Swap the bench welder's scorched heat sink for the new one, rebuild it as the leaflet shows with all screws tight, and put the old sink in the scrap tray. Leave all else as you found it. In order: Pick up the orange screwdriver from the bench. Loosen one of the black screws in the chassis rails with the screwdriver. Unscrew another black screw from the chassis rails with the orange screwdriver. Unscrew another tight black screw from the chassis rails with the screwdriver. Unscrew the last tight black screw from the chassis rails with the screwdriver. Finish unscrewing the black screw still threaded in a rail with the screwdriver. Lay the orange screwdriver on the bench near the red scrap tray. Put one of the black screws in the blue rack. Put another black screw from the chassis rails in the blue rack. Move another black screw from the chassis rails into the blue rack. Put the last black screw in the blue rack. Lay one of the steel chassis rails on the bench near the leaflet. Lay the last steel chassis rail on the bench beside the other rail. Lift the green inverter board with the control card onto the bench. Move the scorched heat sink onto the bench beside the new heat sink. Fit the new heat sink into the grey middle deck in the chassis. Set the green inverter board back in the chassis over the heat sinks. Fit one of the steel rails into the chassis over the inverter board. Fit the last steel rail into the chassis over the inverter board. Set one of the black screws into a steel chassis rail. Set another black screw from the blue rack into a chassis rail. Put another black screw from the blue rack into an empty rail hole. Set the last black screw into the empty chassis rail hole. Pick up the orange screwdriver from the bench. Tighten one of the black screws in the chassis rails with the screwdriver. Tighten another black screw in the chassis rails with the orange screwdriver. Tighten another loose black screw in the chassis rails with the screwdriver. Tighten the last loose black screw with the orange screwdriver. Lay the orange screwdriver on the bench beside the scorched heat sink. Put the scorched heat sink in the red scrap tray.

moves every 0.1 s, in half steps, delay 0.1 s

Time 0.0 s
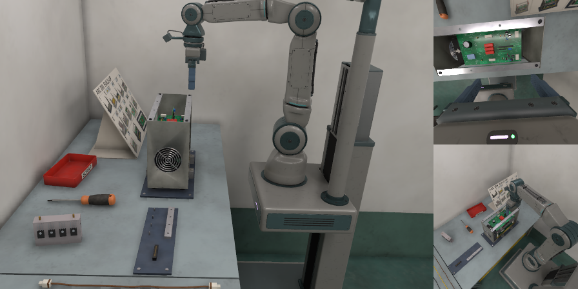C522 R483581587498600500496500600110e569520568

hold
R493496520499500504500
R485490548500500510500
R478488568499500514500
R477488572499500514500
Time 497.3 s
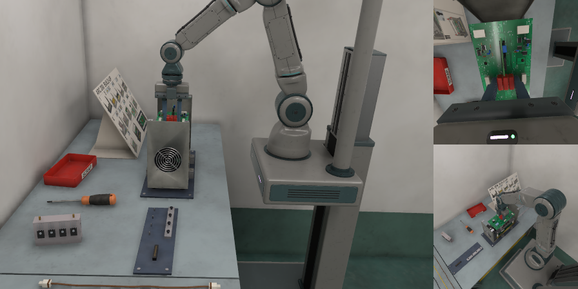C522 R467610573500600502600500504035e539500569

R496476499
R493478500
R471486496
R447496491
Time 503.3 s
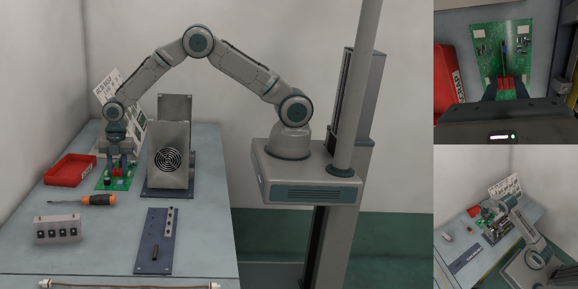C522 R422657561500600502600500504035e488541565

hold
R500504500500500500515
R500500500500500500512
R500490500
R501478498
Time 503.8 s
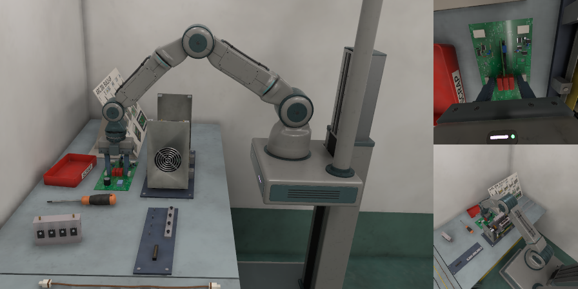C522 R421657561500600502600500504047e488540565

R501472498
R500472500
R499474502
R500474500
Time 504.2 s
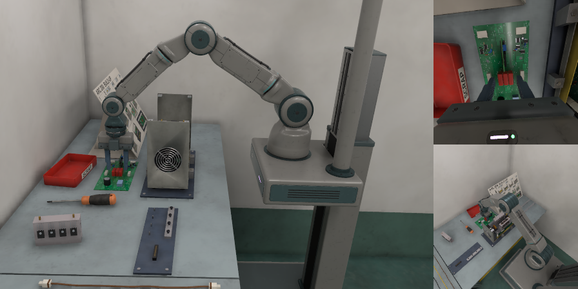C522 R422651561500600502600500504047e490537565

R500484500
hold
hold
R500500500
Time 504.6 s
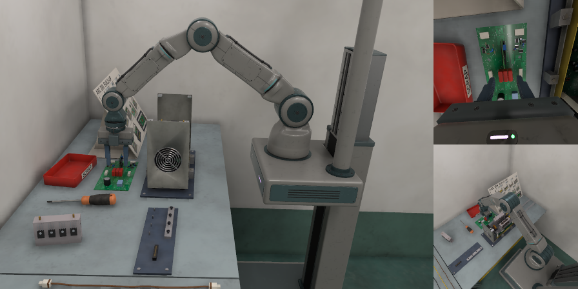C522 R422649561500600502600500504047e491536565

hold
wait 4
R502474504
R502448507
R506438509
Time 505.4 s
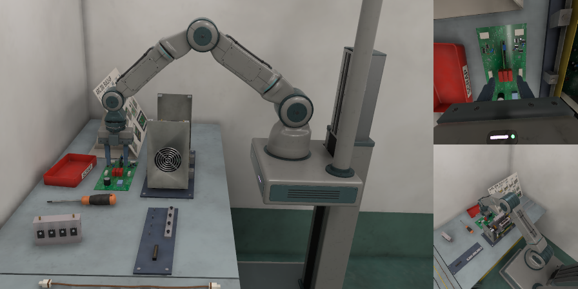C522 R422645562500600502600500504047e493533565

R506442509
R506444509
R506444509
R506444509
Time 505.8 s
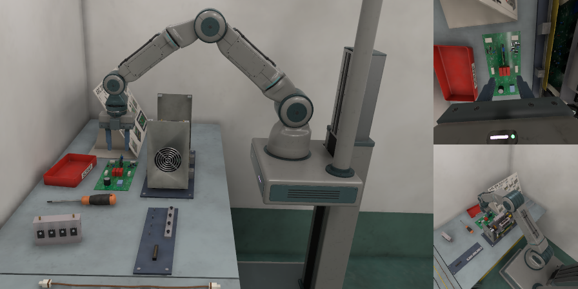C522 R423631564500600502600500504047e498526566

R507444508500500500505
R517444507
R529446508e536464512
R535448510
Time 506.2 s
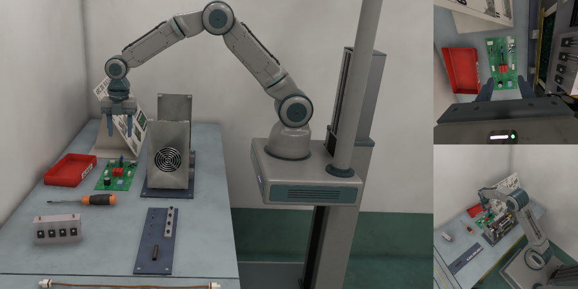C522 R427619566500600502600500504052e505519568

R533450512
R533452512
R534452515501500498503
R535450513
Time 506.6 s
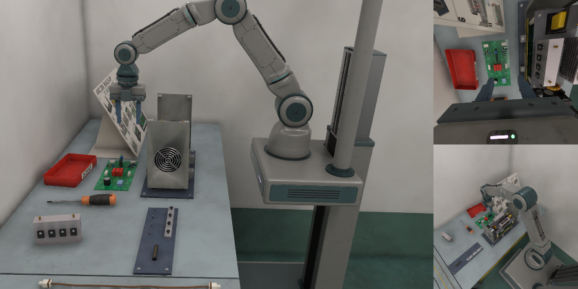C522 R433609568500600502600500504054e514512569

R537452510
R546468509
R555486510
R557496510
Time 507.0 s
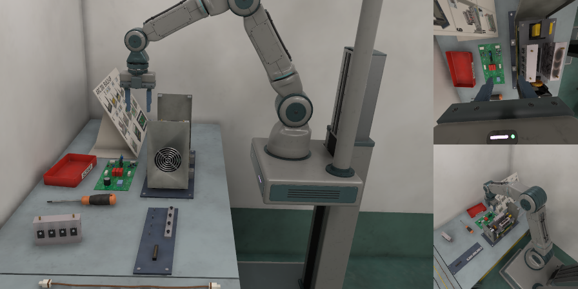C522 R442601570500600502600500504055e524506569

R557496507500500500503
R557494507
R560494506
R561496508
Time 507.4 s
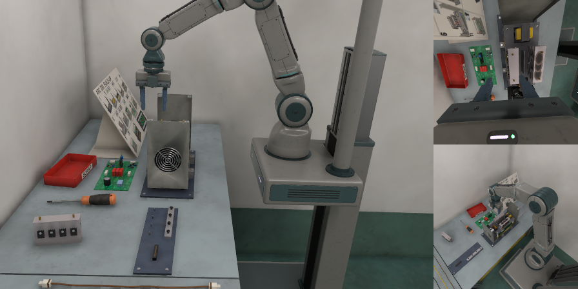C522 R455600572499600502600500504058e535501569

R561498508
R560496509
R556494509498500499505
R541500505
